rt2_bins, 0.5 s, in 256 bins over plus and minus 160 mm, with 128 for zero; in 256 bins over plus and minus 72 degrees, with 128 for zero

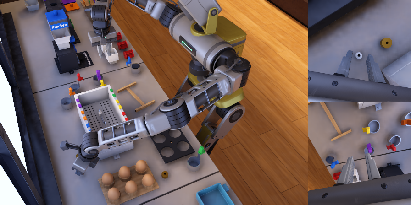R 369 -260 222, 0 -6 -100, 100 -9 0, 26. L 654 127 43, 24 -29 -93, -77 -64 0, 32. Base. Camera 736 839 1070, -34 -61 -71, -87 49 0

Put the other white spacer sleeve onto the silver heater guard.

0 128 128 128 128 128 128 196 128 128 111 128 128 128 180 128 128 128
